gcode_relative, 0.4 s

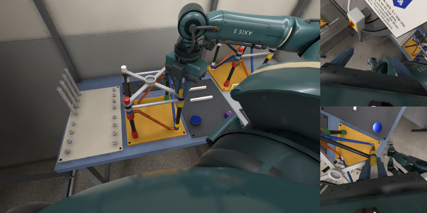R 310 -349 225, 0 0 -100, -99 -12 0, 19. L 106 323 524, 54 -2 -84, 9 -99 8, 110. Base. Head -42 48. Camera 87 -52 555, 50 -45 -74, -67 -74 0

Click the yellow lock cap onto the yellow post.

T1 G91 G1 X0.2 Y0.2 Z7.8 A0.0 B0.0 C0.0 S0.0
